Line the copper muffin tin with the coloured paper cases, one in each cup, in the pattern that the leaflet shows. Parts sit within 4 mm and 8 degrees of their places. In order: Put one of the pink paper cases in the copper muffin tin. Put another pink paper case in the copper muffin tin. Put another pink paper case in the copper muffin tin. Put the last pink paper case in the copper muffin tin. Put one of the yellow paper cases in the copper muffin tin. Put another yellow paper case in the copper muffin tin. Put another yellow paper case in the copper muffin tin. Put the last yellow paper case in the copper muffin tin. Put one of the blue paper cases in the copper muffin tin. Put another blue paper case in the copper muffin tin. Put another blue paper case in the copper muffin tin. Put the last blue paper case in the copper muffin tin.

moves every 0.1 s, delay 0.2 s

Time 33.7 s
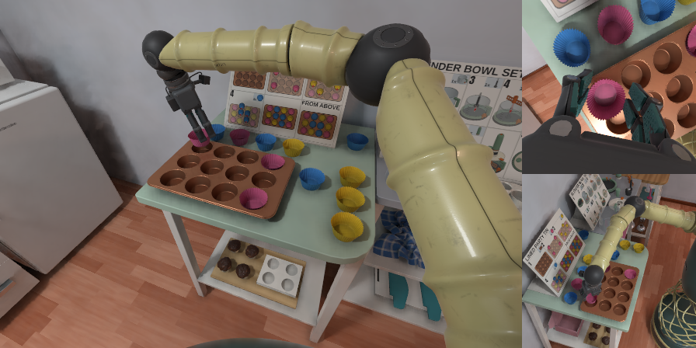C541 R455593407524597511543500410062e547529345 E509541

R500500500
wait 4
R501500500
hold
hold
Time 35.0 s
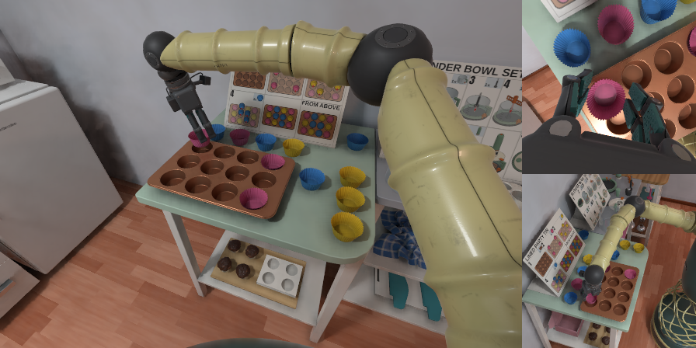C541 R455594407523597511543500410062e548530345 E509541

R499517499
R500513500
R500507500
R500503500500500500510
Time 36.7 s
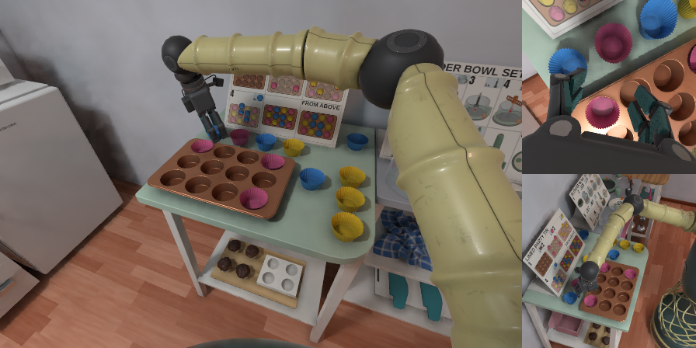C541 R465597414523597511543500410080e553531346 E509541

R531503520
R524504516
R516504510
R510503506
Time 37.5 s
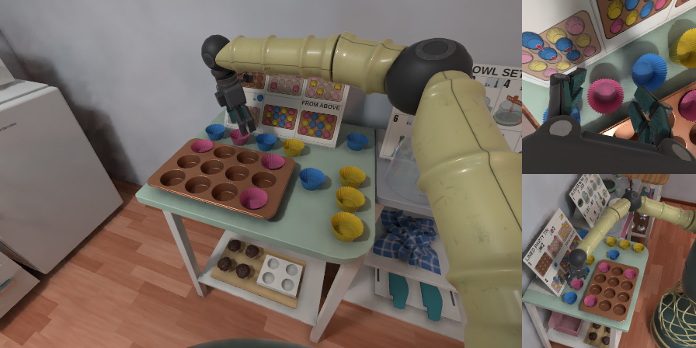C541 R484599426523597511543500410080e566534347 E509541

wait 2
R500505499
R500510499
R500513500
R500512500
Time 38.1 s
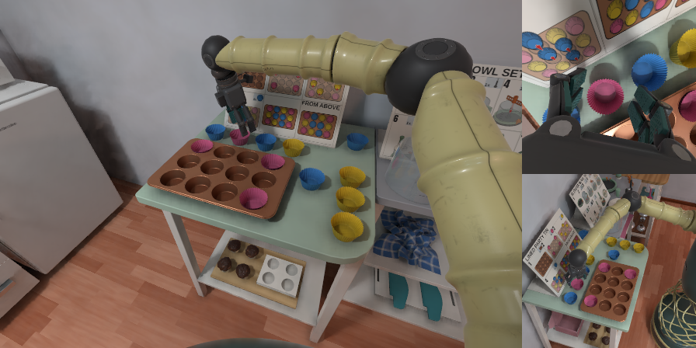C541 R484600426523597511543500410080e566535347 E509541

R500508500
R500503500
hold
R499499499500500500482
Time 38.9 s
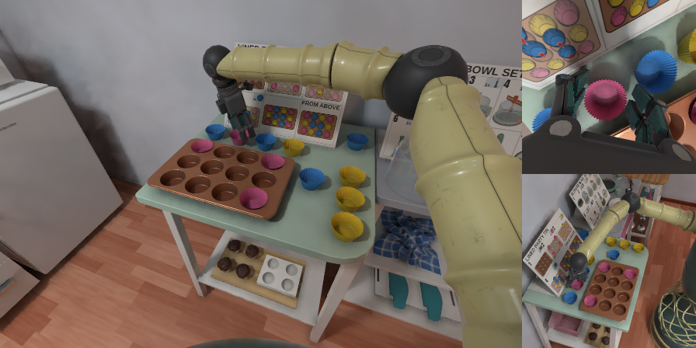C541 R484605426523597511543500410067e566537348 E509541

hold
R500500500500500500497
hold
R500501500500500500490
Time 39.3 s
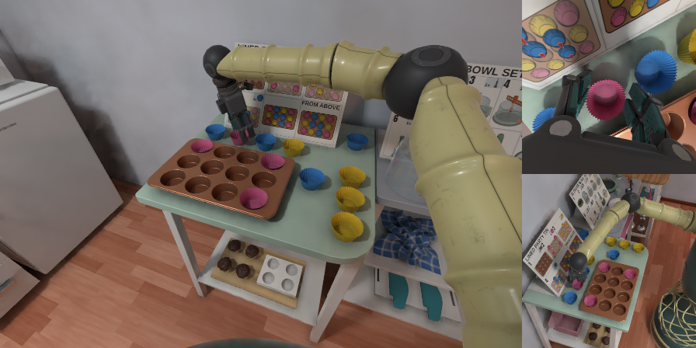C541 R484605426523597511543500410063e566537348 E509541

hold
R500501500500500499504
hold
hold
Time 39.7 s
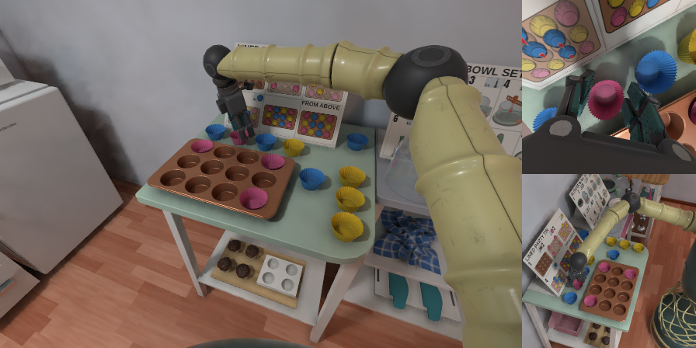C541 R484605426523597511543500410056e566537348 E509541

hold
hold
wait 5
R500493500
R500484499
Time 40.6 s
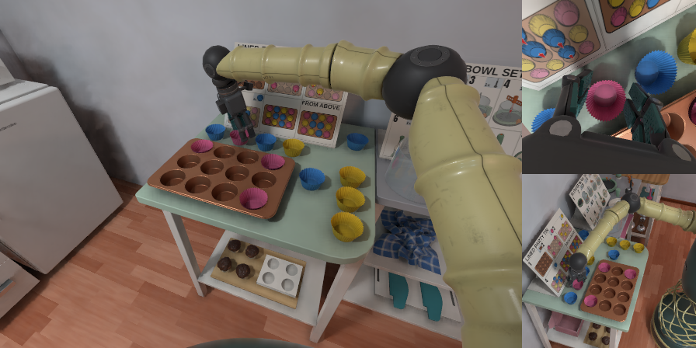C541 R484605426524597511543500410063e566537348 E509541

R497475496
R493470491
R484474479
R474483466
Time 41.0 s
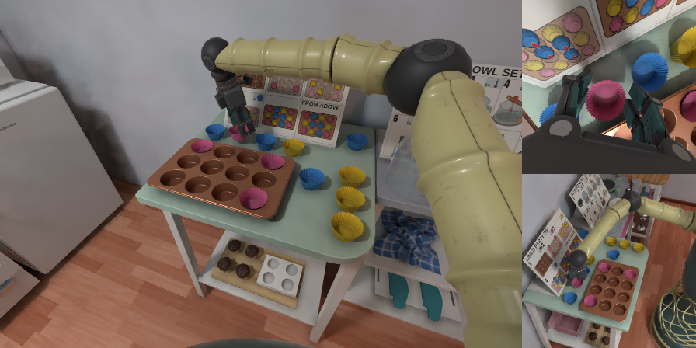C541 R484599425524597511543500410063e565534347 E509541

R469492460
R468497458
R468500457
R467500458
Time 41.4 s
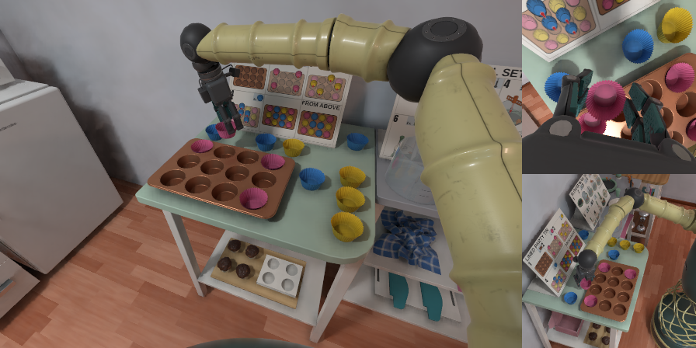C541 R475591415524596512543500410063e563527344 E509541

R467500458
R467501458
R468501458
R469501459
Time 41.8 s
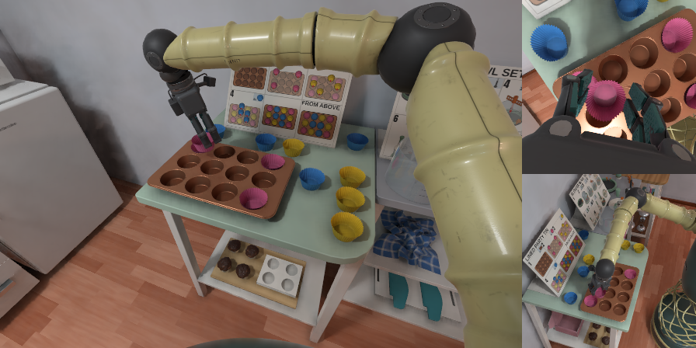C541 R459590394524596512543500410063e556523343 E509541

R474503465
R480506474
R487506483
R492505490
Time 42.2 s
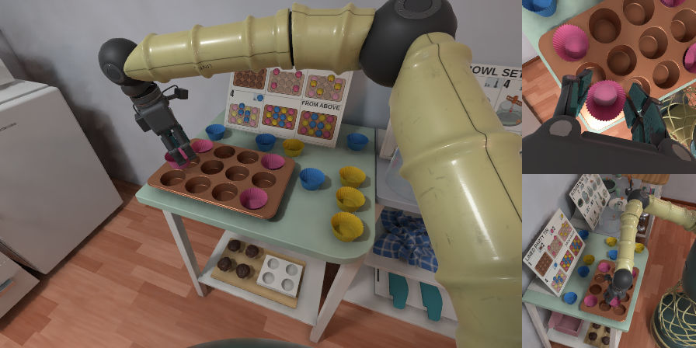C541 R447591378524596512543500410063e548520341 E509541

R496503496
hold
hold
R500500499
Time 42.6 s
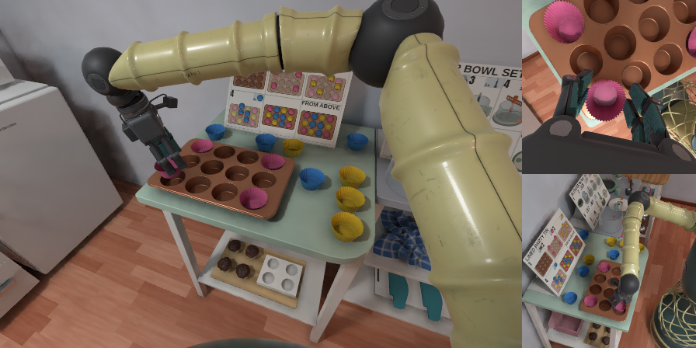C541 R442593371524596511543500410063e544520341 E509541

hold
hold
R500505500
R500510500
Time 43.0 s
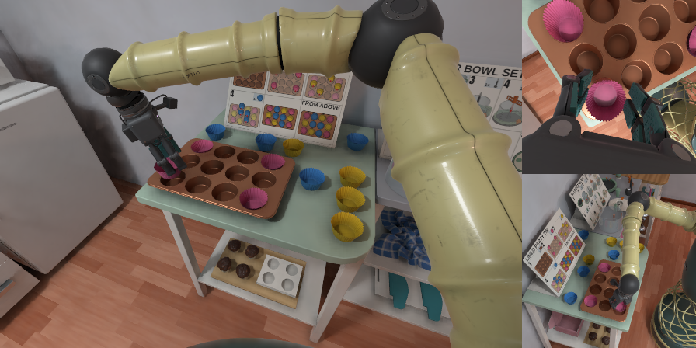C541 R442593371524596511543500410063e544520341 E509541

R500516500
R500519500
R501517500
R500512499
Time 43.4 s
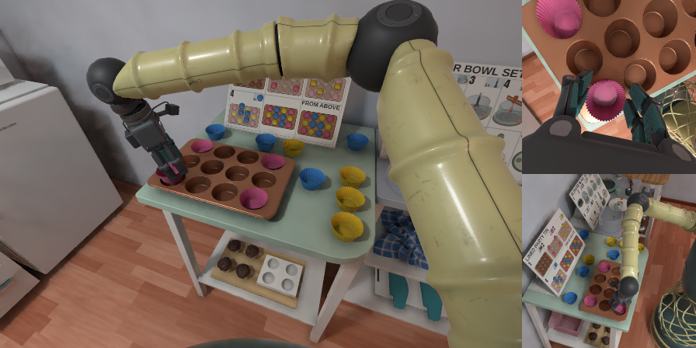C541 R442598371524597511543500410063e544522342 E509541

R500506499500500501500
R500503500500500501509
hold
hold
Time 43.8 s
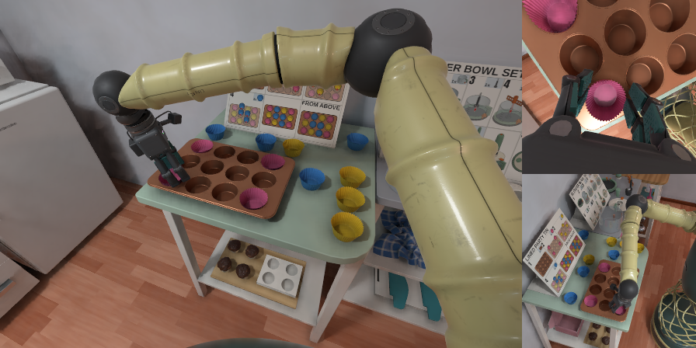C541 R442603371523597511543500410063e544525343 E509541

hold
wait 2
R500493500
R502486499500500500508
R511483495
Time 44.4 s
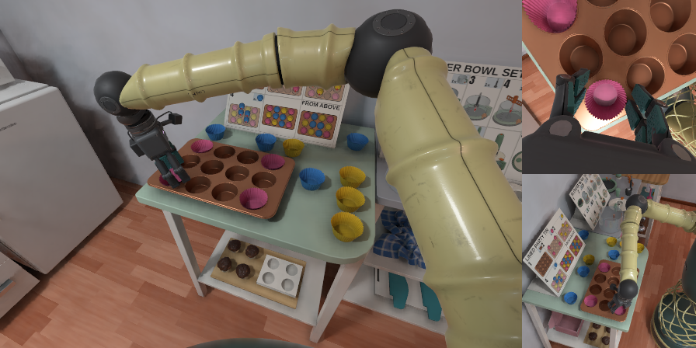C541 R442604371523597511543500410072e544525343 E509541

R523485491
R536489488
R544495485
R547499483
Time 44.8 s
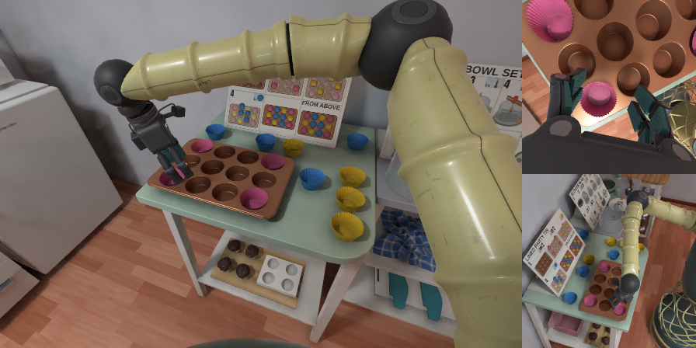C541 R447597369523597511543500410080e550521342 E509541

R547500482e547496493
R547499482e546498492
R548499483
R548500483499500499500
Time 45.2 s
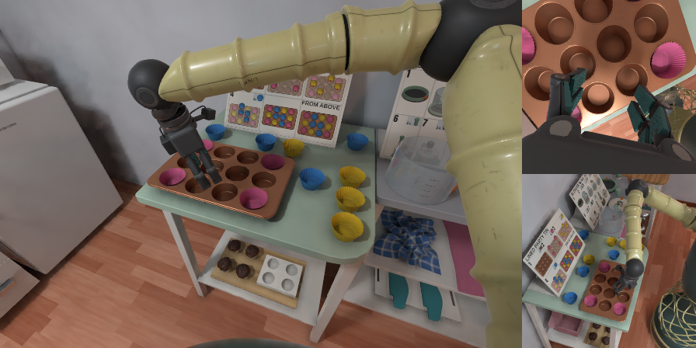C541 R467596361522597512543501410080e571517339 E509541

R548500482
R548500482
R548500483
R547500483e546503481
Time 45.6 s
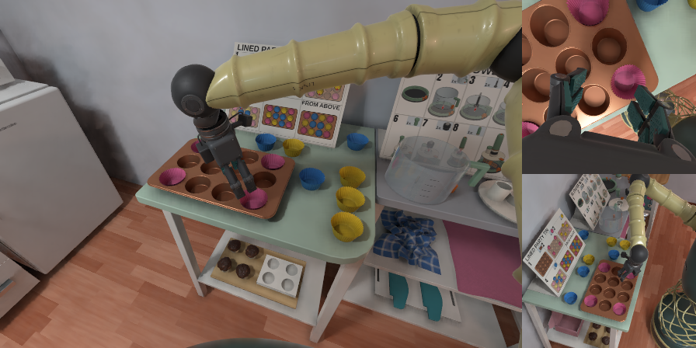C541 R488596354523597512544501410080e592516333 E509541

R547500483e546505479
R547500483e547504475
R547500482e546505472
R547500482e545507471
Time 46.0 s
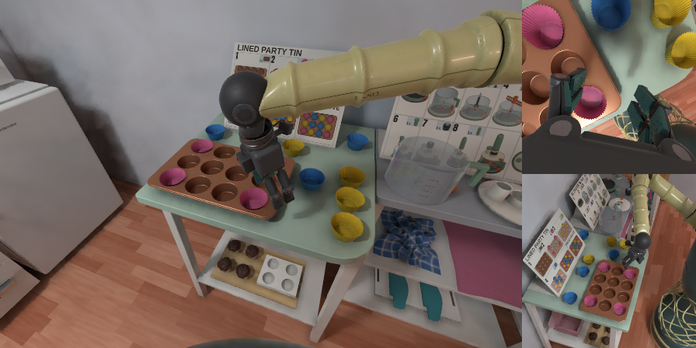C541 R509596346523597512543501410080e613517324 E509541

R548500483e545508468
R548501483e544510466
R545502483e542512465
R538503486e534512469
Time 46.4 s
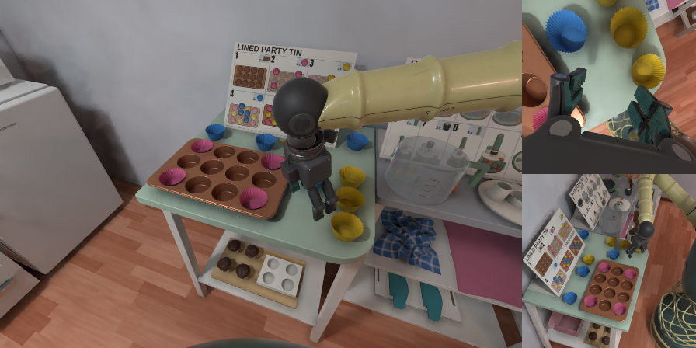C541 R530596338523597512544501410080e633520311 E509541

R530505490
R519505494
R511505496
hold
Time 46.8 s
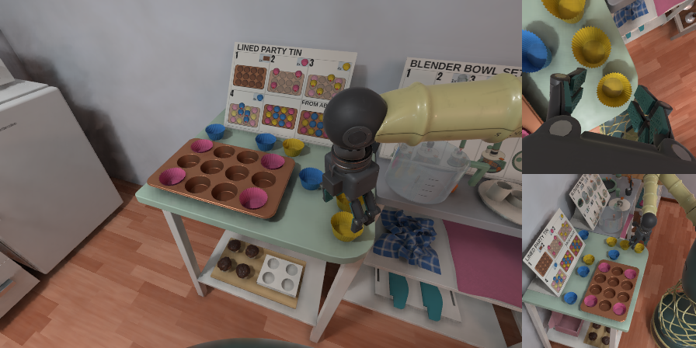C541 R547597332523597511543501410080e649525297 E509541

R501501499
R500500500
hold
R500500500
hold
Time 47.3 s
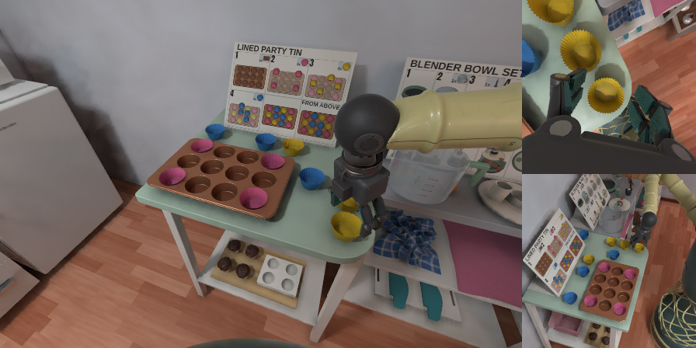C541 R550599331523597511543500410080e652526294 E509541

R500501500
R500505500
R500510500
R500512500
R500511500
R500507500
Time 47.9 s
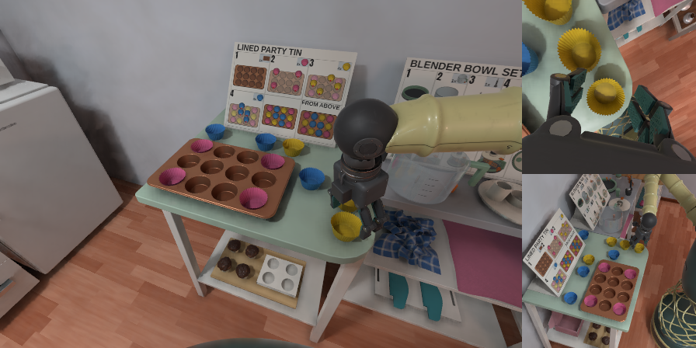C541 R550601331523597511543500410080e652527295 E509541

R500504500
hold
hold
R499499500500500500482
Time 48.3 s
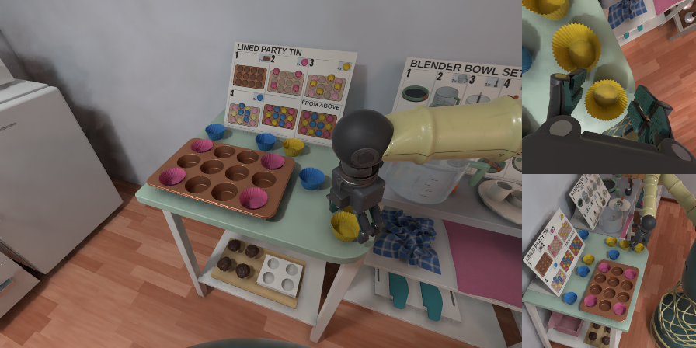C541 R550605331523597511543500410080e652529296 E509541

hold
hold
hold
hold
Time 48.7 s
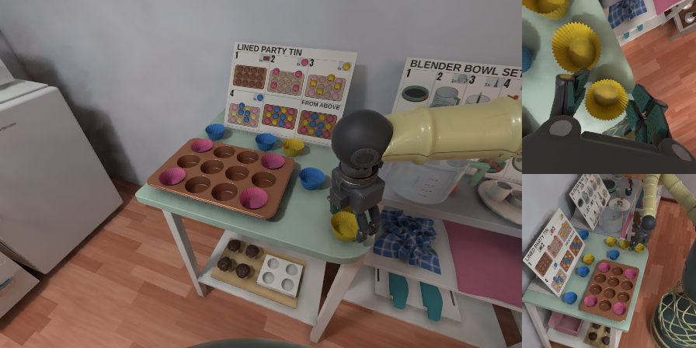C541 R550605331523597511543500410072e652529296 E509541

hold
hold
hold
hold
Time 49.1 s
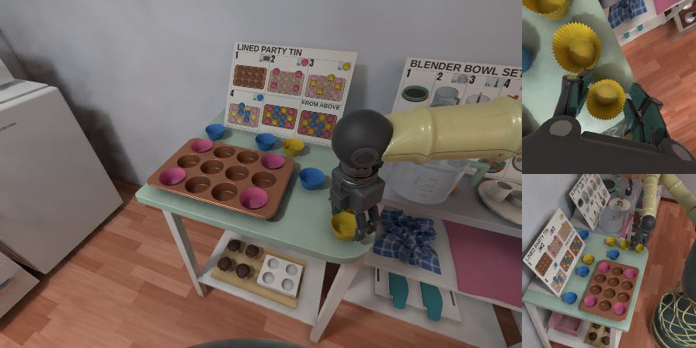C541 R550605331523597511543500410062e652529296 E509541

hold
R500494500
R499485500
R495475501e497490498
R488469504
R473475510
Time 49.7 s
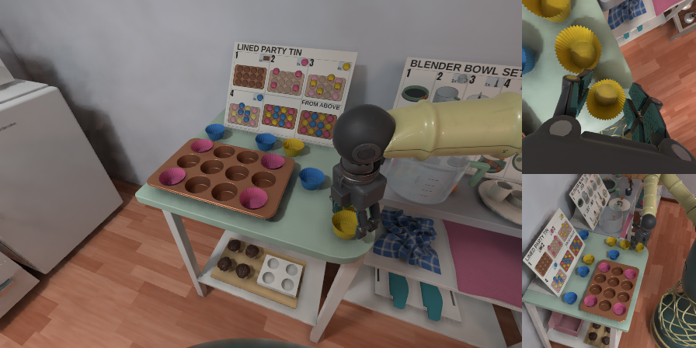C541 R550602331523597511543500410062e651527295 E509541

R458484515
R449492519e454483539
R448498519e452489539
R449501519e451491536
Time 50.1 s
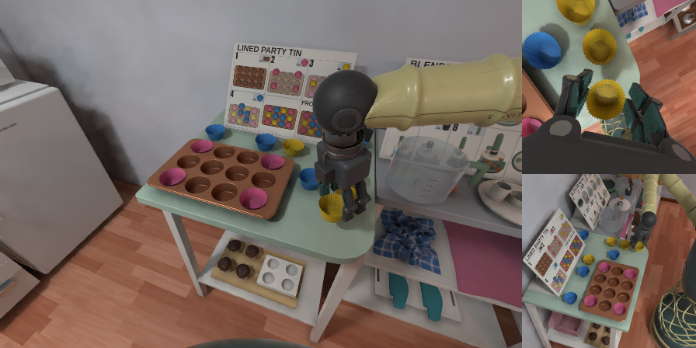C541 R539591335523597511543500410062e641519302 E509541

R448500518e451492533
R448500518e451494530
R448501519e451497527
R449501519e451499525
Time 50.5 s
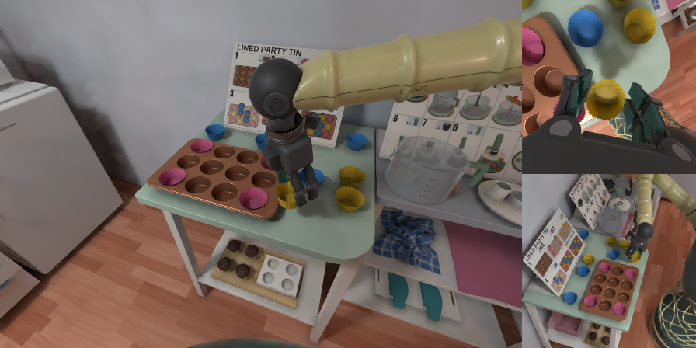C541 R516591344524597511543499410062e619514318 E509541

R449500519
R448500519
R448501519
R449501519
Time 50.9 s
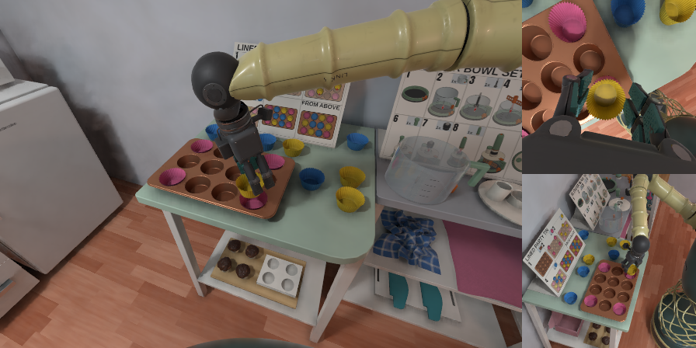C541 R496590351524597510543499410062e596513329 E509541

R451502518
R459504515
R468505512e470508509
R480506508e481508506
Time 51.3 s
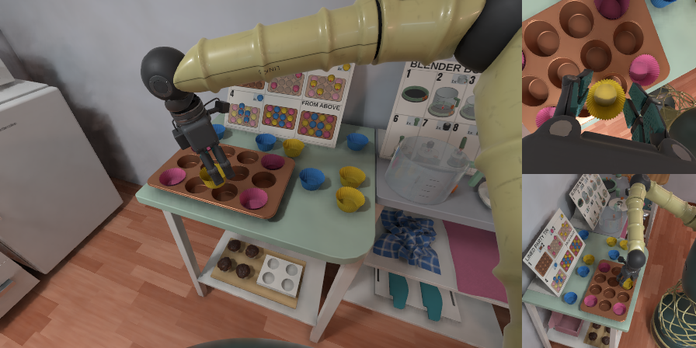C541 R471591360524597510543499410062e574514336 E509541

R488506505e490505503
R495503502e496503502
R498501500
hold
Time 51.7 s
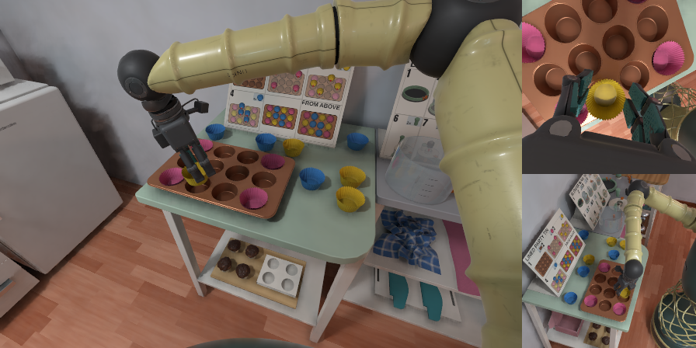C541 R461593364524597511543499410062e563516339 E509541

hold
hold
R501505500
R501510500
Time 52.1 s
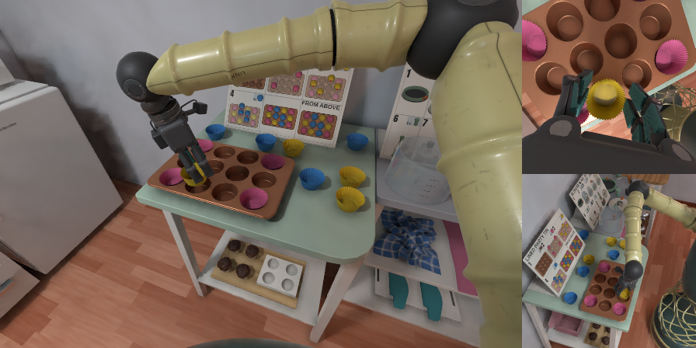C541 R460594364523597511543500410062e563517339 E509541

R500516501
R500519501
R500517500
R500512500
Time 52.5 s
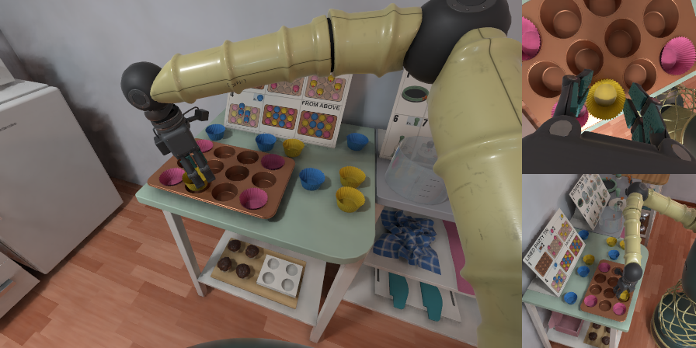C541 R460599364523597511543500410062e563519340 E509541

R500507500
R500503500500500500510
hold
hold
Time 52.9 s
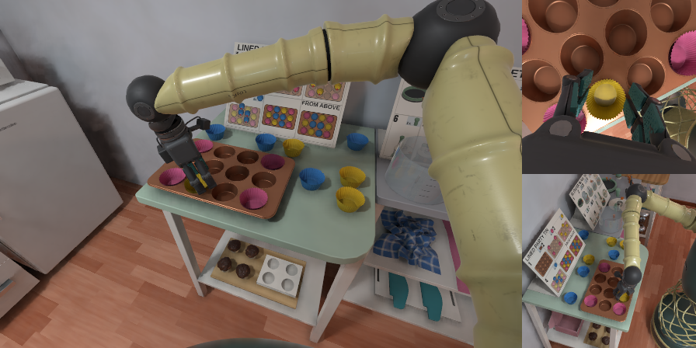C541 R460604364523597511543500410062e563521342 E509541

hold
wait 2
R500493500
R503486499500500500508
R513483498
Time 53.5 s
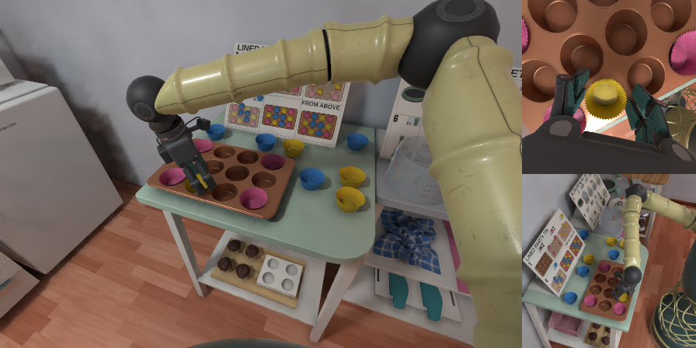C541 R460604364523597511543500410072e562521342 E509541

R526484496
R540489495
R549495494
R552499494500500500500
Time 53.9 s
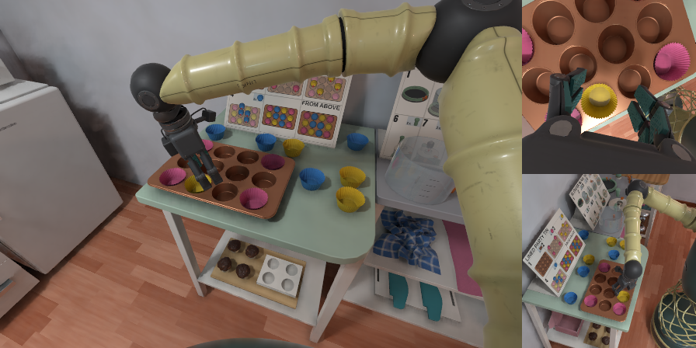C541 R466597363523597511543500410080e569518339 E509541

R553500494
R553500493e551503484
R553500493e550505482
R552500494e549505480
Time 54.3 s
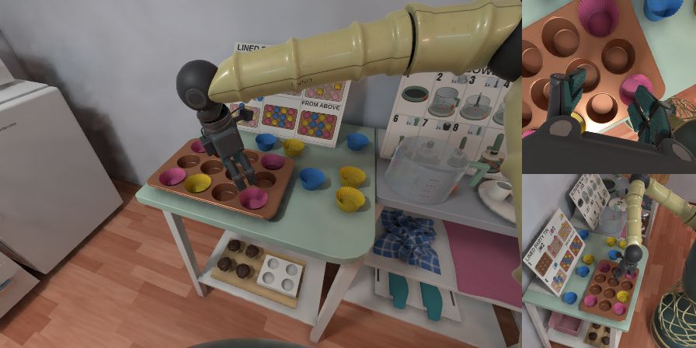C541 R489596361523597512544501410080e591516333 E509541

R552500494
R553500493
R553500493
R553499494
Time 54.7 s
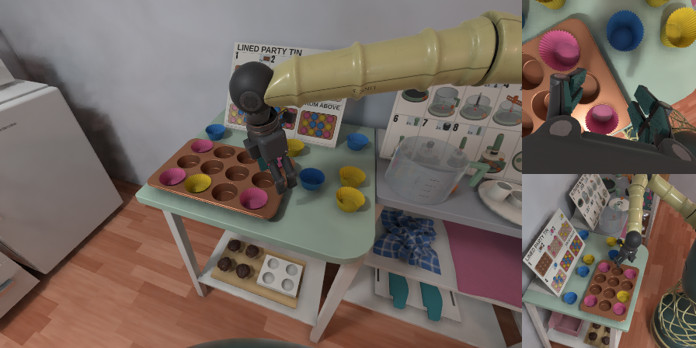C541 R512596358522597512544501410080e614518324 E509541

R552500494e545511469
R552501494e543514468
R551502494e540514467
R542503495e533512471
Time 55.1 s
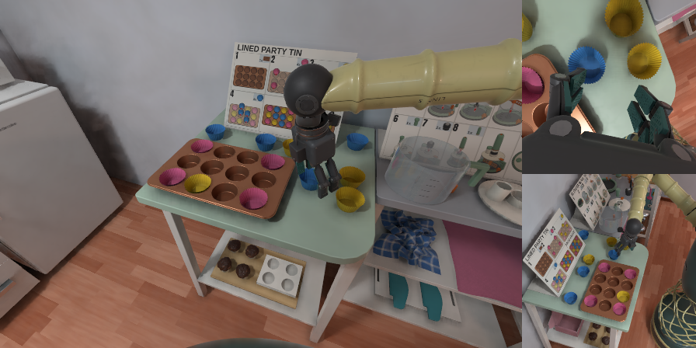C541 R536596355522597512544501410080e635522310 E509541

R532504496e523510478
R521505498e515508486
R512505498
R505503499
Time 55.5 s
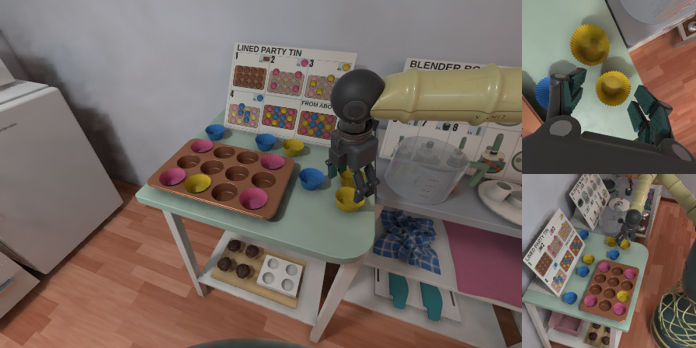C541 R554598353522597511544501410080e650527297 E509541

R501501500
hold
R500500500
hold
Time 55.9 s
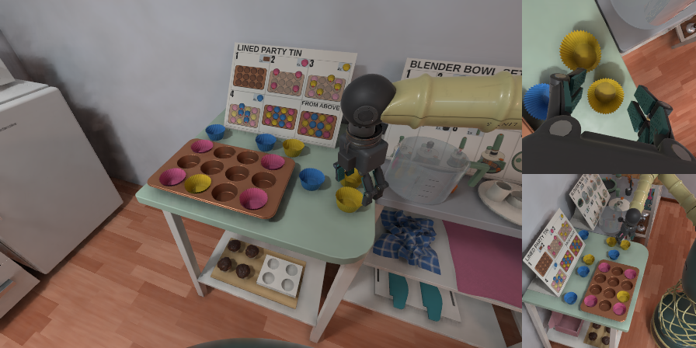C541 R558599352523597511543500410080e653529295 E509541

hold
R499505500
R499511500
R500513500
R500511500
R499507500
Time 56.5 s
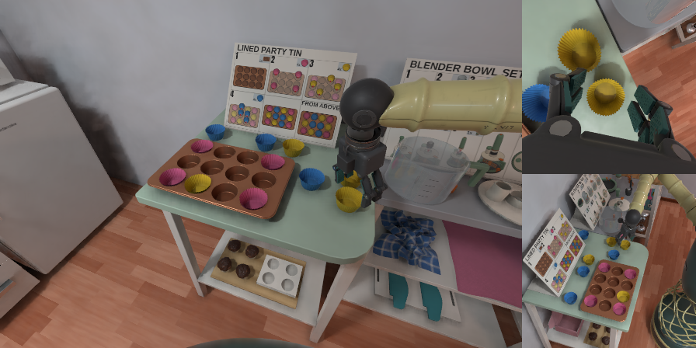C541 R558602352523597511543500410080e652530296 E509541

R499504500
hold
hold
R500499500500500500482
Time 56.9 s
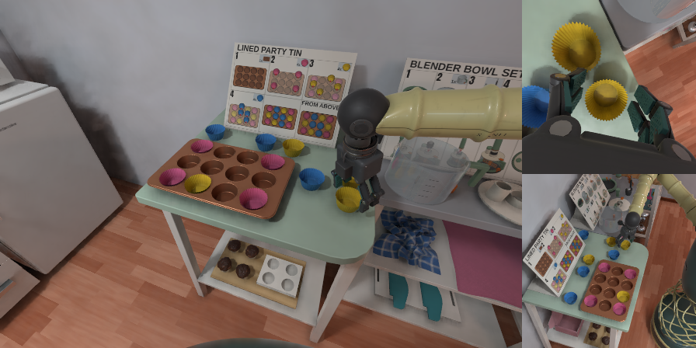C541 R558605352523597511543500410080e652531297 E509541

hold
hold
hold
hold
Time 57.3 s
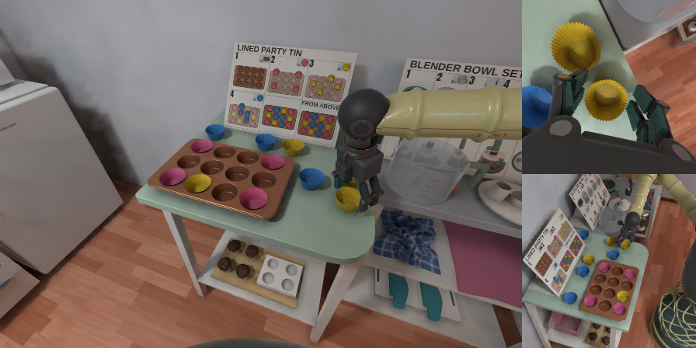C541 R558605352523597511543500410068e653531297 E509541

hold
R500501500500500500497
hold
R500501500500500500496
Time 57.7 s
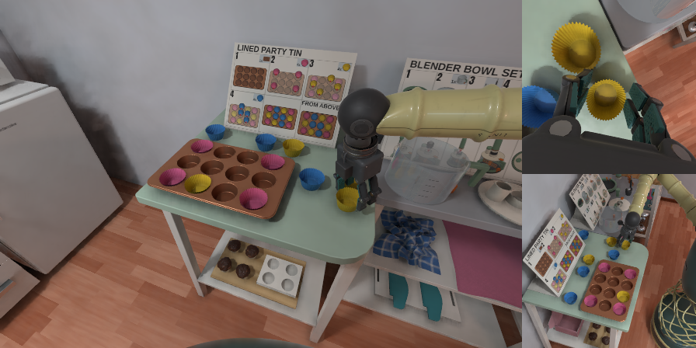C541 R558605352523597511543500410063e653531297 E509541

R500501500500500500490
hold
R500501500500500499505
R500501500500500499505
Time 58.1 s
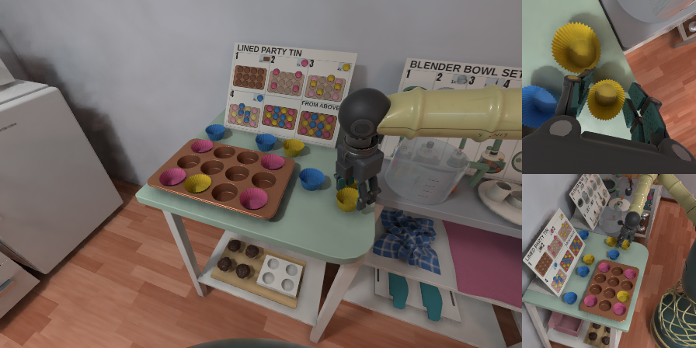C541 R558605352523597511543500410059e653531296 E509541

hold
hold
hold
hold
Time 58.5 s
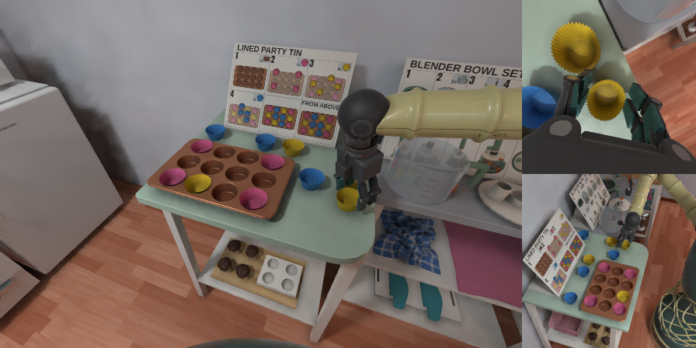C541 R558605352523597511543500410062e652531297 E509541

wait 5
R500493500
R499485500
R496475501
R490470503
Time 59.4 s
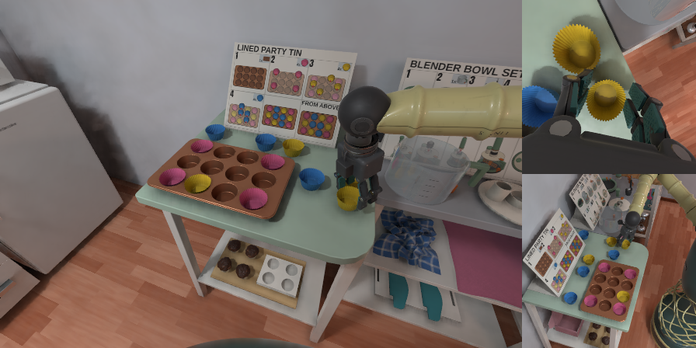C541 R558603352523597511543500410062e652531296 E509541

R474474507
R459483512e467484529
R451492515e461488536
R450497516
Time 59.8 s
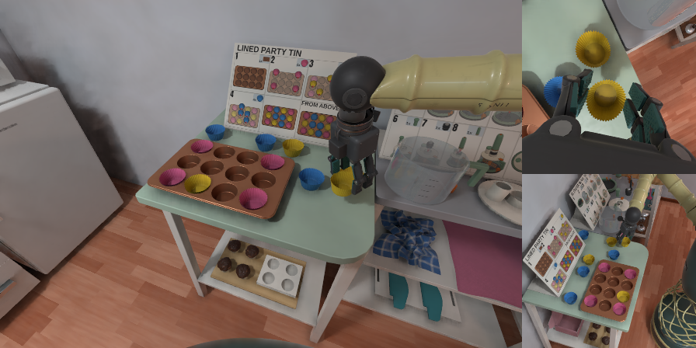C541 R550592355523597511543500410062e647524298 E509541

R450500515
R450500515
R450501515
R452502515e458498527
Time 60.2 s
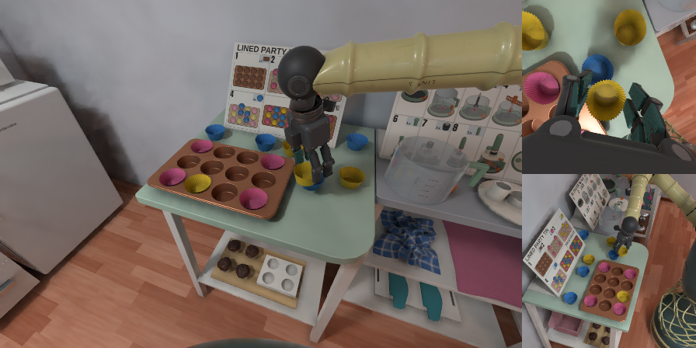C541 R528591361524596511543499410062e629518314 E509541

R459504513e465502523
R469506510
R480506506
R489505503
